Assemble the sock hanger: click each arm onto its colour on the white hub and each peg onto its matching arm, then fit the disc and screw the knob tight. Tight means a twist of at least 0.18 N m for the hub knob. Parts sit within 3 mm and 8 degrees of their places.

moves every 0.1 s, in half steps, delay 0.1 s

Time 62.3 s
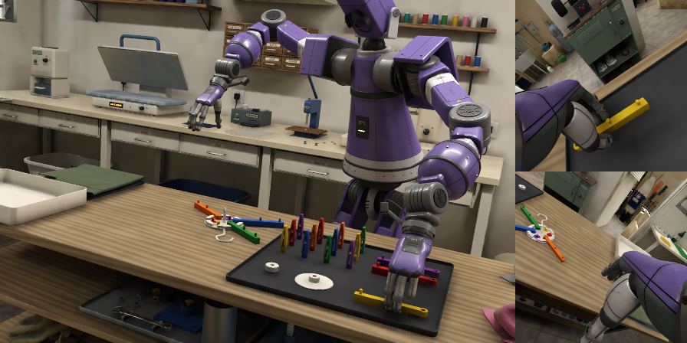C513 R464568708500600500445500417096t515488623i521606624m504606625r487607622e513478778 L579618501500600500541500591022t515473624i524437626m506436626r490460566e630535576

Lt500496500i500506500m500506500
Lt500496500i500506500m500506500
Lt500496500i499507500m500506500
Lt499500500i499501500m500503500
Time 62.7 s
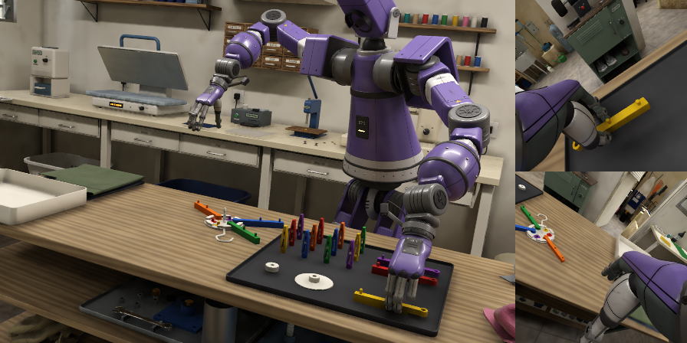C513 R464568708500600500445500417096t515488623i521606624m504606625r487607622e513478778 L580618501500600500541500591012t515469625i524443626m506442626r490460566e630536576

Lt501489497i498506497m500504497r500500499
Lt502478492i498510495m499508495r500500497
L500500500t503471488i497514494m499511493
L500492500t503473489r500500497
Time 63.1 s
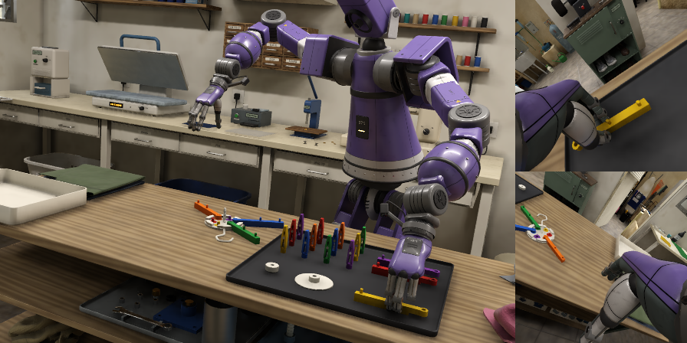C513 R464568708500600500445500417096t515488623i521606624m504606625r487607622e513478778 L580619501500600500541500591009t515468624i524444626m506444625r490460564e630536576

L500484500m499513494r500500497
L500476500i498515494
L500474498r500499497e509478493
L498482500e503484494
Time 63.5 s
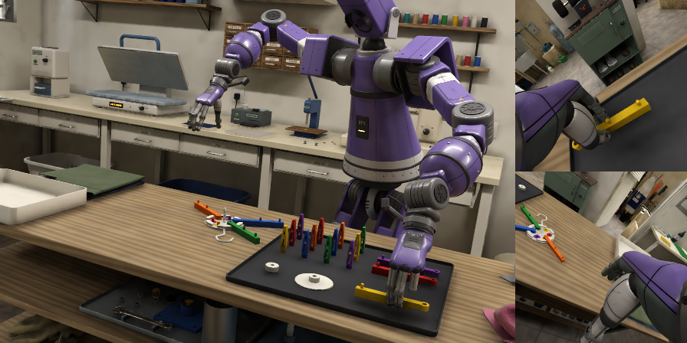C513 R464568708500600500445500417096t515488623i521606624m504606625r487607622e513478778 L580615501500600500541501591008t515467624i525444626m507444625r490460560e632534575

L500492500
L500500500502500500500r500499497
hold
L500500500
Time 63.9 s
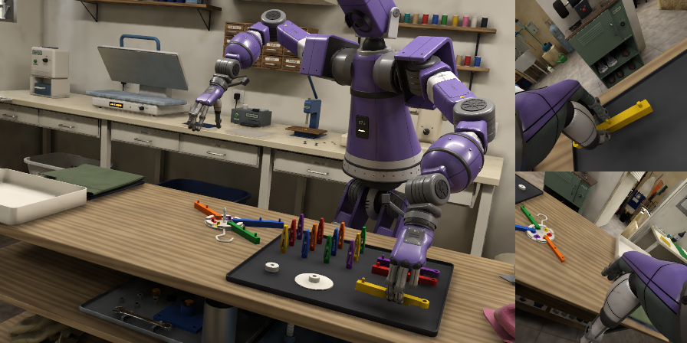C513 R464568708500600500445500417096t515488623i521606624m504606625r487607622e513478778 L579613501499600500541500591008t515467624i526445626m507443626r490458557e632532575

Lr500503501
hold
hold
Lr500502501
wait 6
L497480504500496500500
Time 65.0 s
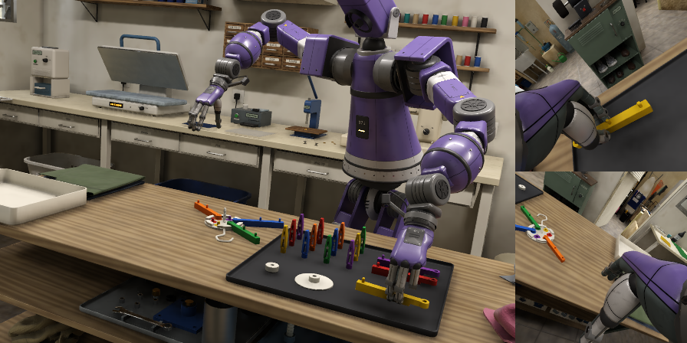C513 R464568708500600500445500417096t515488623i521606624m504606625r487607622e513478778 L579613501499600500541500591008t515467624i526445626m507443626r490462558e632532575

L492458511500492500500
L481444525500484500500
L473442540500472498500
L463448550498462498500
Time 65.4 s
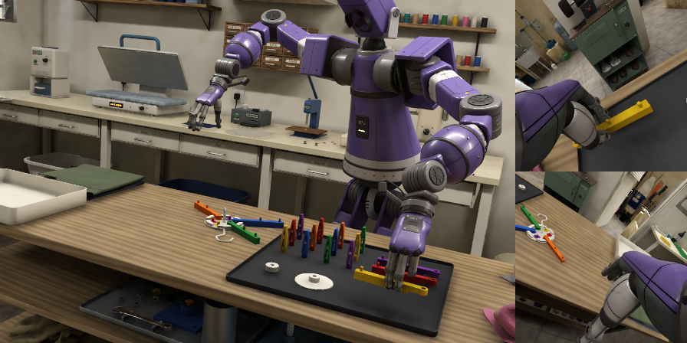C513 R464568708500600500445500417096t515488623i521606624m504606625r487607622e513478778 L578606504499600500535500594008t515467624i526445626m507443626r490462558e636528575

L456460557498456500500
L453470563500454500500
L450480566500452498500
L450488568500452498500e440510494
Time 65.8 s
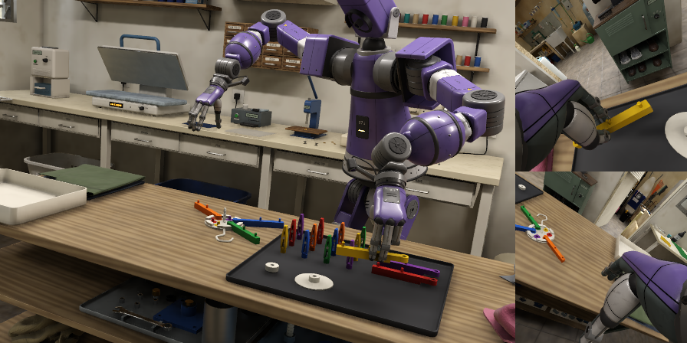C513 R464568708500600500445500417096t515488623i521606624m504606625r487607622e513478778 L569597515500600499505501600008t515467624i526445626m507443626r490462558e635526574

L450496568500452498500
L452500567501452496500
L449502570501450496500
L449502570503450496500
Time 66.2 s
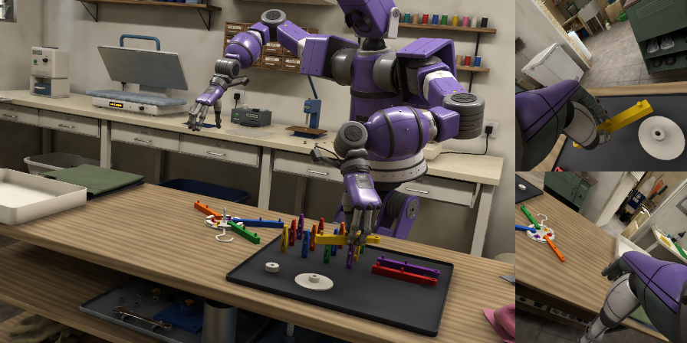C513 R464568708500600500445500417096t515488623i521606624m504606625r487607622e513478778 L559595529501600499469502595008t515467624i526445626m507443626r490462558e622529573

L450502568503452496500
L452502569500452498500e413516522
L450502568500452498500
L450500566502452498500
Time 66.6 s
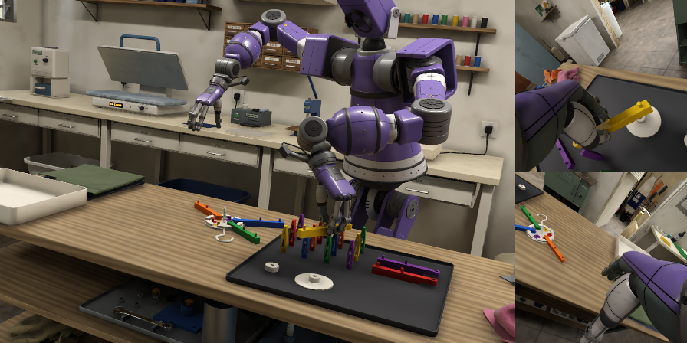C513 R464568708500600500445500417096t515488623i521606624m504606625r487607622e513478778 L548595544502600500437502578008t515467624i526445626m507443626r490462558e604534577

L452500567502452498500e417508536
L457502562500456498500e423490533
L463500550500464498500e434478527
L471498542502470498500e447480523
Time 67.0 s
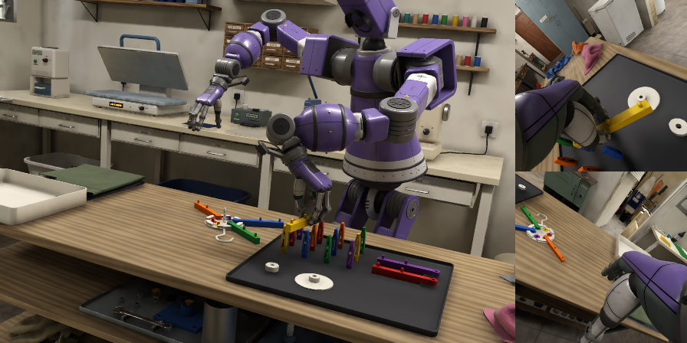C513 R464568708500600500445500417096t515488623i521606624m504606625r487607622e513478778 L538595558503600501414502551008t515467624i526445626m507443626r490462558e587535584

L478500531502478498500e460486520
L487500516500488500500
hold
hold
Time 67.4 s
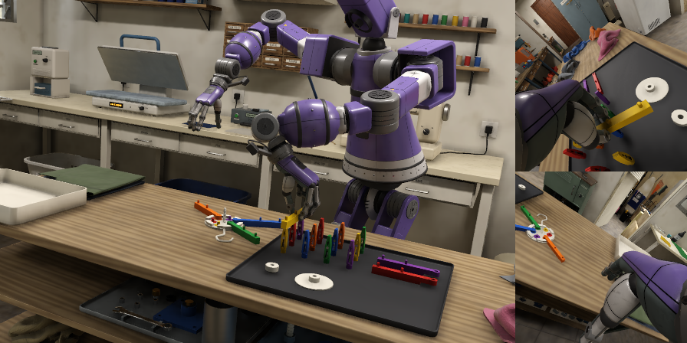C513 R464568708500600500445500417096t515488623i521606624m504606625r487607622e513478778 L533595565504600502407503536008t515467624i526445626m507443626r490462558e578532588

hold
B500499500
B501495500
B503490500
B506486500
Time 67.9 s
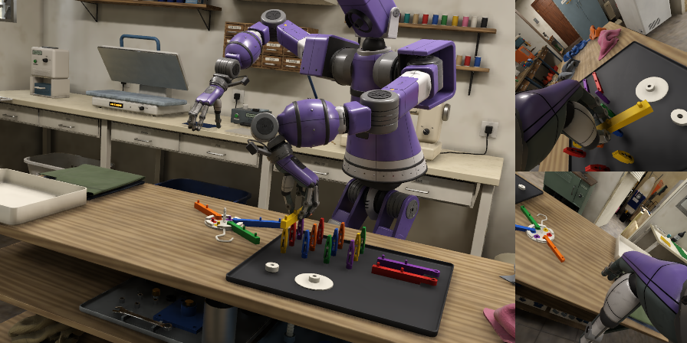C513 R463568708500600500445500417096t515488623i521606624m504606625r487607622e512478778 L533595565504600502407503536008t515467624i526445626m507443626r490462558e577532589

B508481500
B509477500
B510473500
B511470499
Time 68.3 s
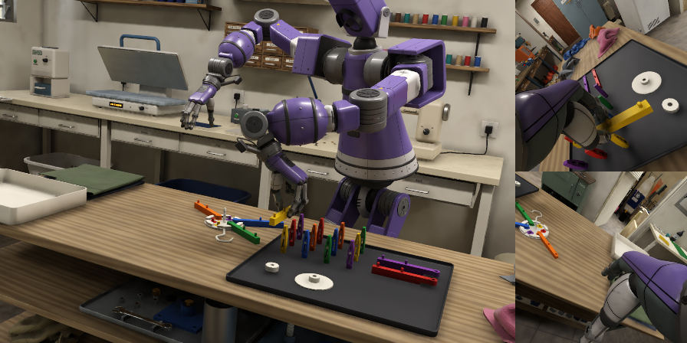C513 R456568712500600500445500417096t515488623i521606624m504606625r487607622e505478782 L525595569504600502407503536008t515467624i526445626m507443626r490462558e570532593

B512467499
B513464499
B513464500
B513464500
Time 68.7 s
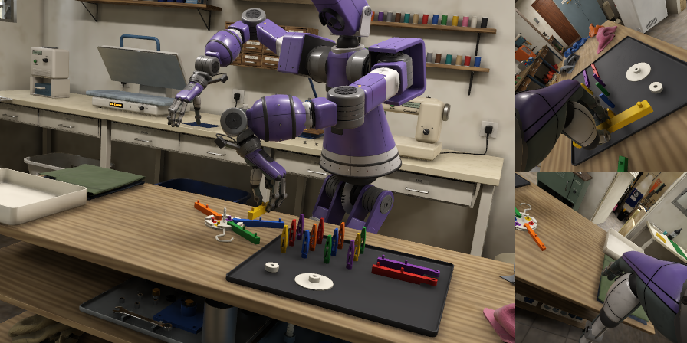C513 R443568721500600500445500417096t515488623i521606624m504606625r487607622e492478790 L512595577504600502407503536008t515467624i526445626m507443626r490462558e557532600

B513463500
B513463499
B513464499
B513467499
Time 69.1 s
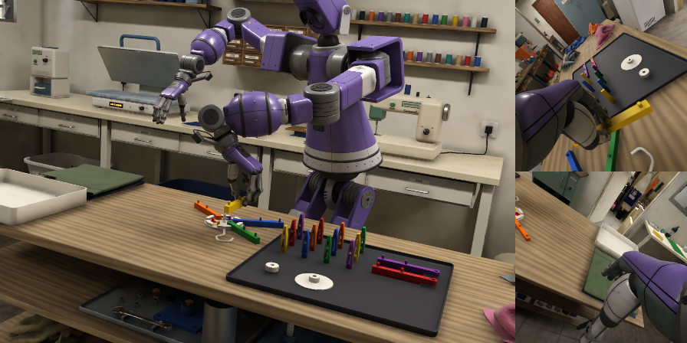C513 R428568730500600500444500417096t515488623i521606624m504606625r487607622e478478799 L497595586504600502407503536008t515467624i526445626m507443626r490462558e542532609

B512470500
B510474500
B508477500
B507481500
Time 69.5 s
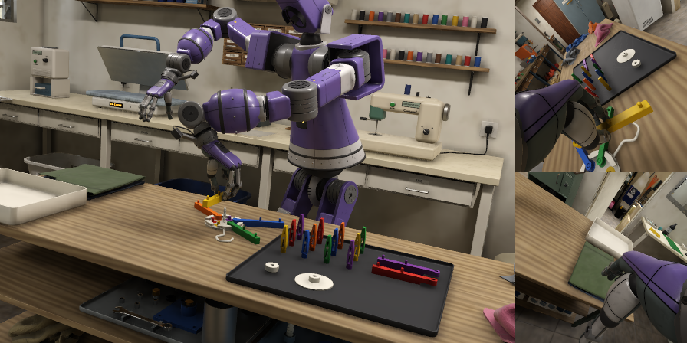C513 R416568737500600500444500417096t515488623i521606624m504606625r487607622e465478807 L484595593504600502407503537008t515467624i526445626m507443626r490462558e530532616

B505485500
B504489500
hold
hold
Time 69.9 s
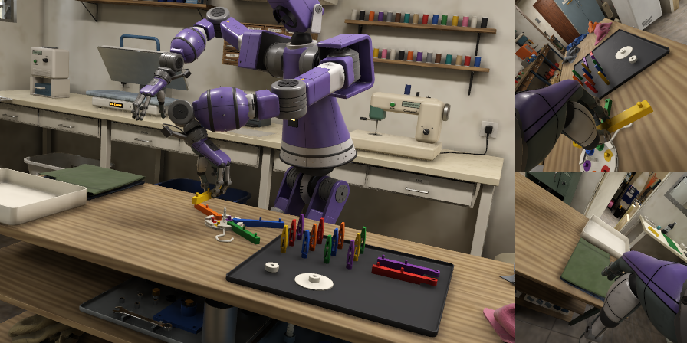C513 R409568741500600500444500417096t515488623i521606624m504606625r487607622e459478811 L478595598504600502407503537008t515467624i526445626m507443626r490462558e523532620

R502498498500500500500
hold
hold
L498502502
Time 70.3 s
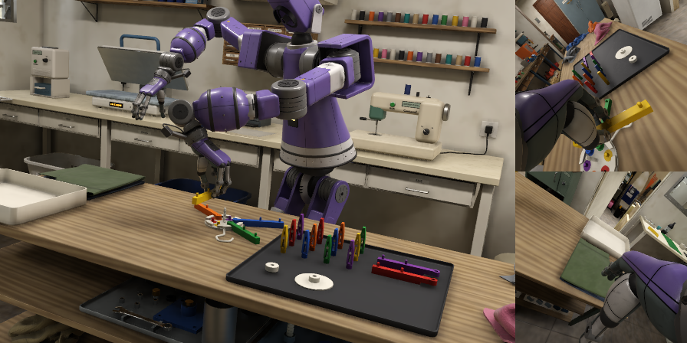C513 R410568741500600500444500417096t515488623i521606624m504606625r487607622e459479811 L479595597504600502407503536008t515467624i526445626m507443626r490462558e523532620

L497518504
L497538506
L497562506500500498500
L498578502
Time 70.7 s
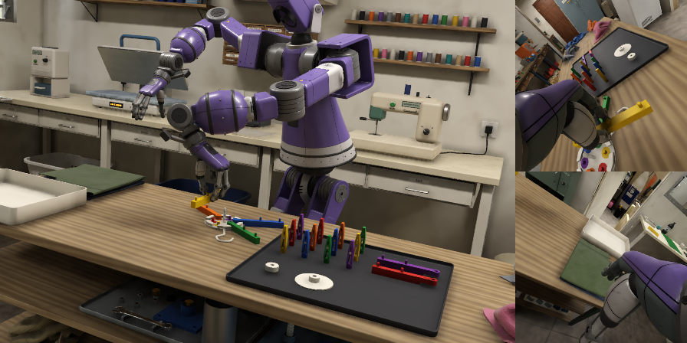C513 R409568741500600500444500417096t515488623i521606624m504606625r487607622e459479811 L478599598504600502407503536008t515467624i526445626m507443626r490462558e522534622

L498572502
L500556500
L502530500
hold
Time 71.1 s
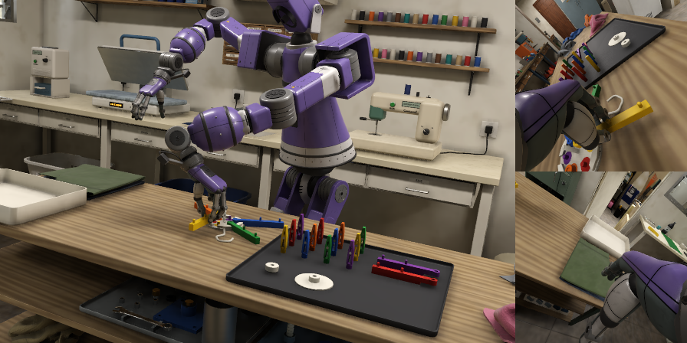C513 R409568741500600500444500417096t515488623i521606624m504606625r487607622e459479811 L478614598505600503407504536008t515467624i526445626m507443626r490462558e517541630

hold
hold
L500506498
L502512498
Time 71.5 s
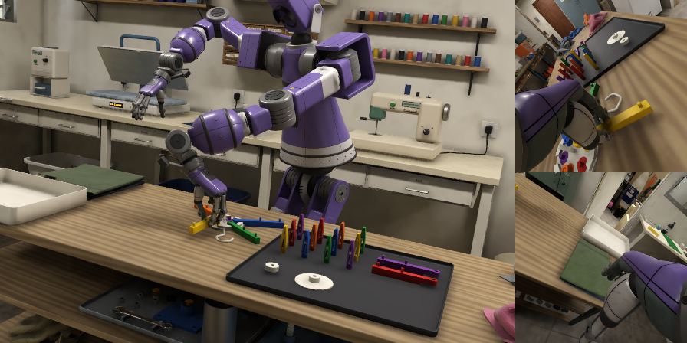C513 R409568741500600500444500417096t515488623i521606624m504606625r487607622e459479811 L478615598505600502407503536008t515467624i526445626m507443626r490462558e517541630

L502512500
L500510500
L500514500
L500516500
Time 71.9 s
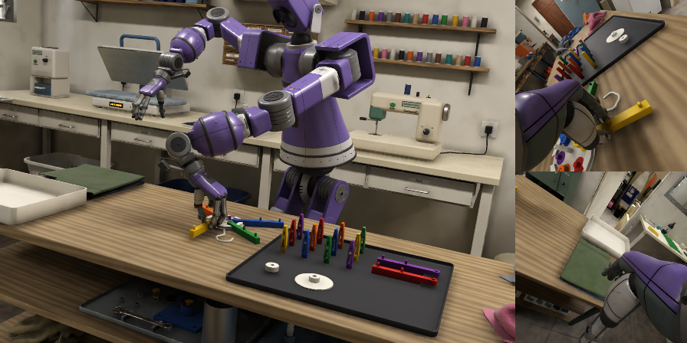C513 R409568741500600500444500417096t515488623i521606624m504606625r487607622e459479811 L478617598505600503407503536008t515467624i526445626m507443626r490462558e516542632

hold
hold
hold
hold
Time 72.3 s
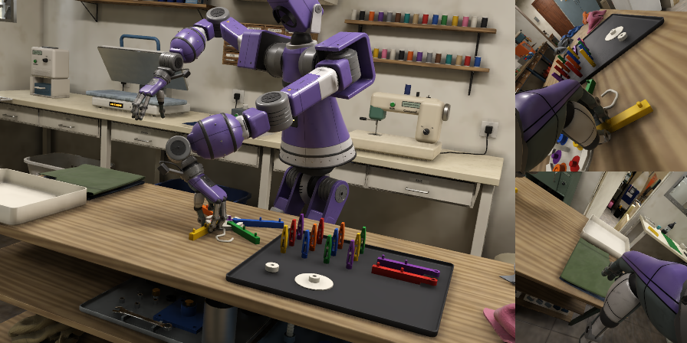C513 R409568741500600500444500417096t515488623i521606624m504606625r487607622e459479811 L478619598505600502407503536008t515467624i526445626m507443626r490462558e515543633

L500502500500498500500
L500506500
L500510500
L500512500
L500514500
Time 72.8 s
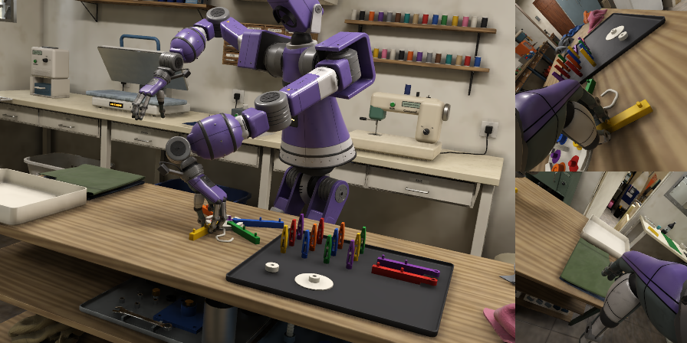C513 R409568741500600500444500417096t515488623i521606624m504606625r487607622e459479811 L478620598505600502407503535008t514467624i526445625m507443626r490462558e514543635

hold
hold
hold
hold
L500506500
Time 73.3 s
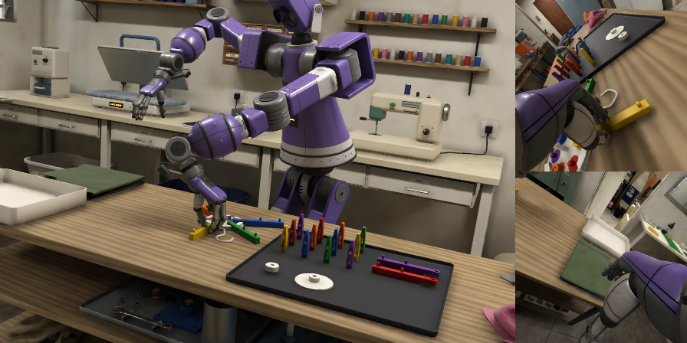C513 R410568741500600500444500417096t515488623i521606624m504606625r487607622e459479811 L478620598505600502407504535008t514467624i526445625m507443625r490462558e513543636

L502498500
L500494500
L500492500
L500492500
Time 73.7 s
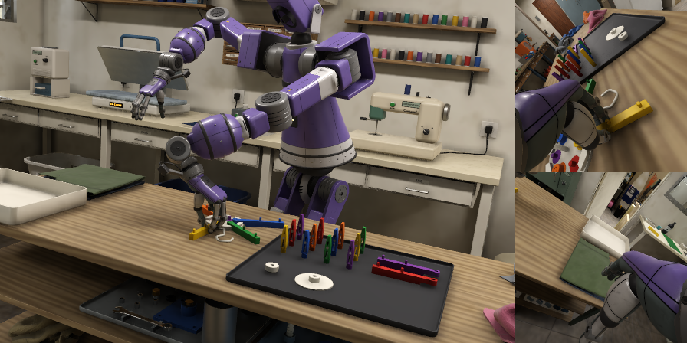C513 R409568741500600500444500417096t515488623i521606624m504606625r487607622e459479811 L478619598505600503407503536008t515467624i526445625m507443626r490462558e515543633

hold
L500498500
hold
L500500500t503480493i497510496m499510495
L500504500t501493498i499504499m500504499
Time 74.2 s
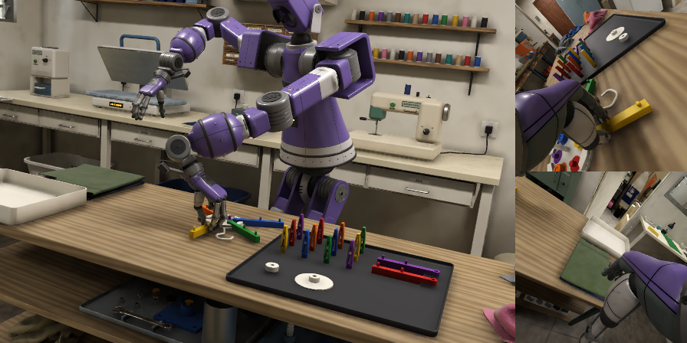C513 R409568741500600500444500417096t515488623i521606624m504606625r487607622e459479811 L478619598505600502407503536008t515467624i526445625m507443626r490462558e515543633

L500508502t500501500i500499500m500499500
Lt500501500i500499500m500499500
Lt500501500i500498500m500498500
Lt500501500i500498500m500498500
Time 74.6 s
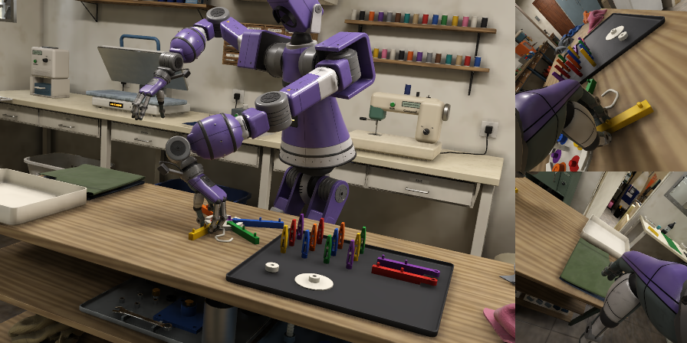C513 R409568741500600500444500417096t515488623i521606624m504606625r487607622e459479811 L478620598505600502407503536013t515470624i526444626m507442626r490462558e515543634

L500494498t500505499i500493499m500493499r500500501
L500476498t500510500i500487500m499488499r500499504
L500454500t500510500i499486500m499488499r500499505
L506436499500502500500t500505500i498490500r500499504e533470449
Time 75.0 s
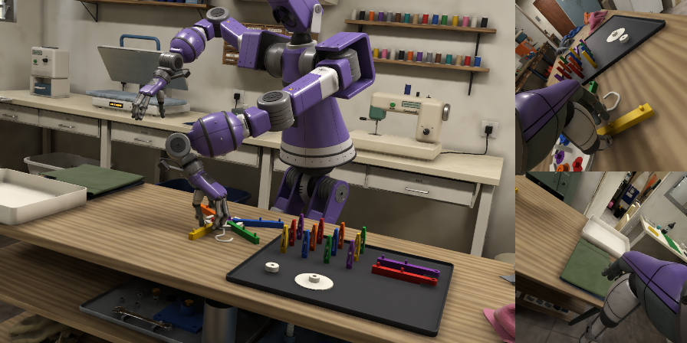C513 R409568741500600500444500417096t515488623i521606624m504606625r487607622e459479811 L478616598505600502407503536029t515477624i526434625m507432625r490462561e516542632

L515428496500504500500i498496500r500498504
L539432486500514500500
L565440477502524500500
L586460470502530500500
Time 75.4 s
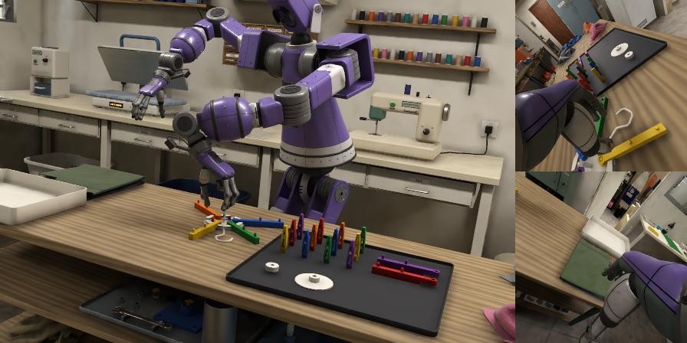C513 R409568741500600500444500417096t515488623i521606624m504606625r487607622e459479811 L483601596504600501410503543038t514480624i524427626m506427625r490460566e526536620

L597478466500534500500
L599494466500536500500e617474457
L601500465502538500500
L601500465502538500500
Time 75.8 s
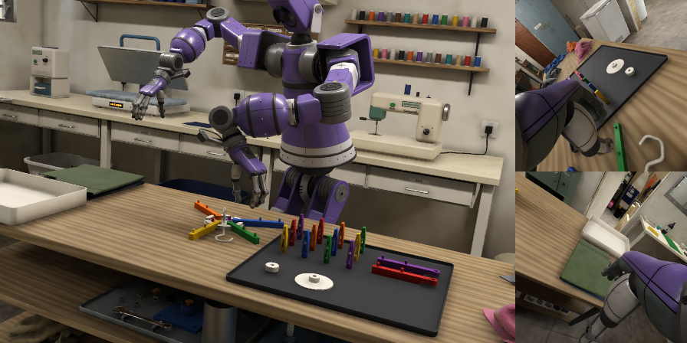C513 R409568741500600500444500417096t515488623i521606624m504606625r487607622e459479811 L504597589503600500424503565038t514480624i524427626m506427625r490460566e551531608

L601500467500536500500
L601500465500536500500
L599500466502536500500
L601500465502538500500
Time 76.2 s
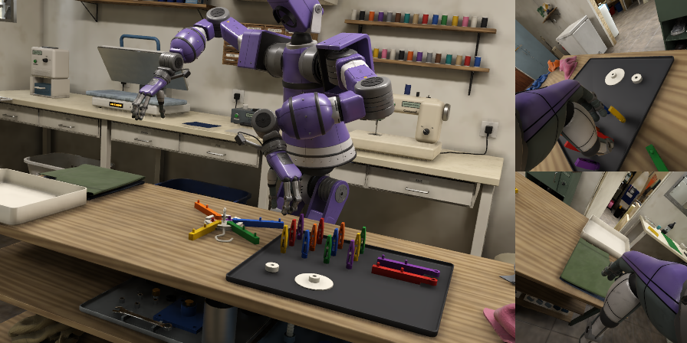C513 R409568741500600500444500417096t515488623i521606624m504606625r487607622e459479811 L526597581503600499445502583038t515480624i524427626m506427625r490460566e578525605

L599502464500538500500
L599500464500536502500
L601500465500536502500
L601500467500538502500
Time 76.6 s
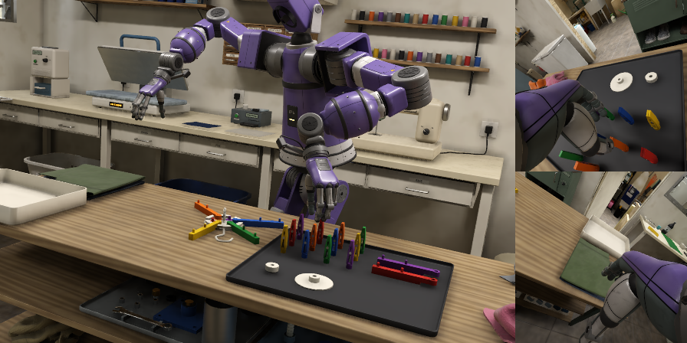C513 R409568741500600500444500417096t515488623i521606624m504606625r487607622e459479811 L548597574502600499470501595038t515480624i524427626m506427625r490460566e603517612

L599500466502536502500
L599500464502536502500e568460554
L600500462500536502500e556466552
L599500464500538502500e541468544
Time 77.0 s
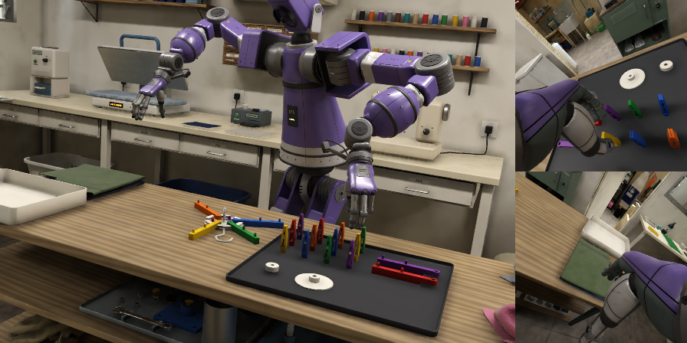C513 R409568741500600500444500417096t515488623i521606624m504606625r487607622e459479811 L569597566501600499498501600038t515480624i524427626m506427625r490460566e620507623

L599504466502538500500e525468531
L593504467502534502500e511472516
L586512470502532502500e491472494
L567516475500526502500e479480480
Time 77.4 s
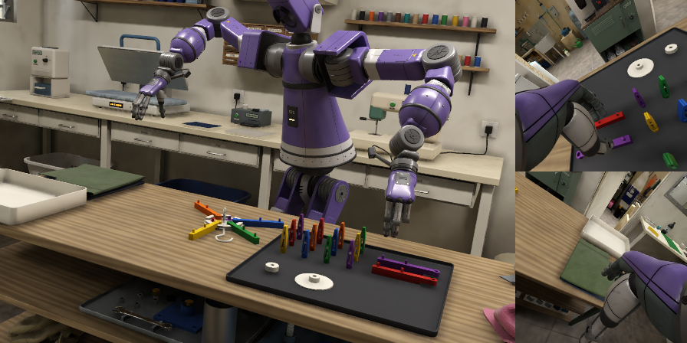C513 R409568741500600500444500417096t515488623i521606624m504606625r487607622e459479811 L590598560500600500524500597038t515480624i524427626m506427625r490460566e626501630

L542518481498516500500
L524520488498508500500
L522520492500508500500
L522520492500508500500
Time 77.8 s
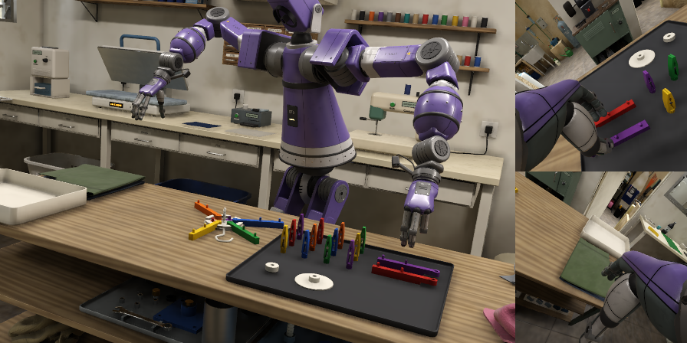C513 R409568741500600500444500417096t515488623i521606624m504606625r487607622e459479811 L599602556500600499535501594038t515480624i524427626m506427625r490460566e621498625

L519530493502508500500
L513540494
L508542499500502500500
L502524498
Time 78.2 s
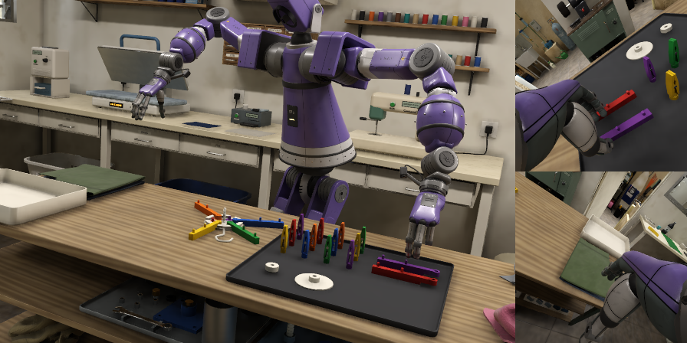C513 R409568741500600500444500417096t515488623i521606624m504606625r487607622e459479811 L603609555500600500539500592038t515480624i524427626m506427625r490460566e616501621

hold
L500500500
hold
hold
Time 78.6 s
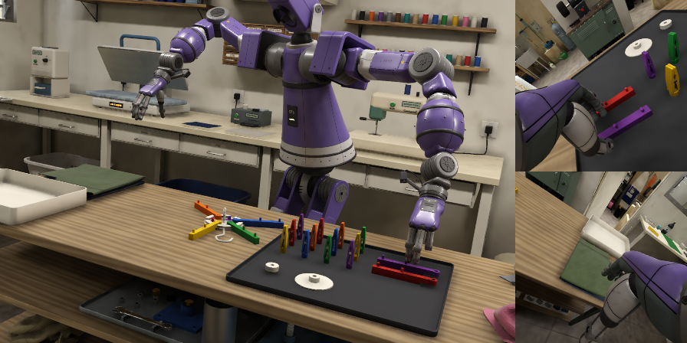C513 R409568741500600500444500417096t515488623i521606624m504606625r487607622e459479811 L603611555500600500540500592038t515480624i524427626m506427625r490460566e616504620

hold
hold
L502500500
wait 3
L498512498t500496501i500505500m500504501
L499524496500502498500
L499530496t500496500i500506500m500505500
